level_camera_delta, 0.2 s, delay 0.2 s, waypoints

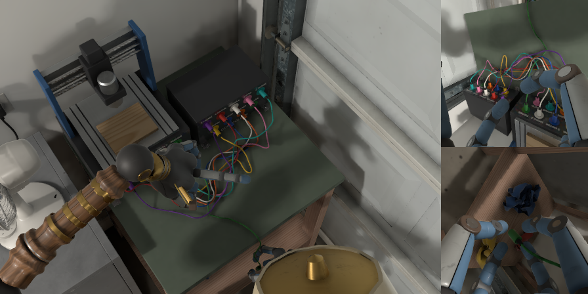R 79 1713 530, -57 77 26, -33 -52 79, 38, tips 0 -29 179, 30 0 179, 0 29 179, -30 0 179. L -98 1242 632, 41 86 32, -12 40 -91, 32, tips 0 26 163, 146 0 158, 0 -26 163, -146 0 158. Base. Camera 2301, -3 87 50, 100 3 0

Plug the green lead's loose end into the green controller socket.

R497503502503496501476t500512500i487500500m500487499r514500499 L500500500500500500501t500501500i500500500m500499500r500500500 B499500500
